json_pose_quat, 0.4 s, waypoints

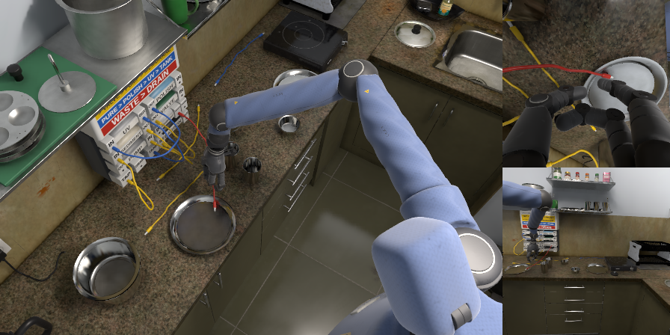R 871 -161 103, 4 20 -98, -95 32 2, 0, tips 0 -10 169, 15 29 178, -15 -25 119. Base. Camera 128 312 1502, 41 -38 -83, -67 -74 0
{"arm": {"position": [0.871, -0.161, 0.103], "rotation": [0.075, -0.581, 0.808, 0.068], "gripper": 0.000, "thumb": [0.000, -0.010, 0.169], "index": [0.015, 0.029, 0.178], "middle": [-0.015, -0.025, 0.119]}, "base": [0.000, 0.000, 0.000]}

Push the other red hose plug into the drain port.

{"arm": {"position": [0.918, -0.160, 0.093], "rotation": [0.125, -0.502, 0.851, 0.088]}}
